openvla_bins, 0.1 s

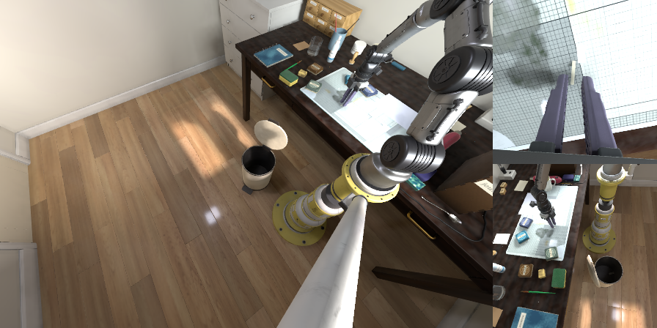R 507 -321 851, 0 45 89, 24 87 -44, 15. Camera 1386, 0 -45 -89

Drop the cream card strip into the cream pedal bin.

128 129 130 128 128 128 48
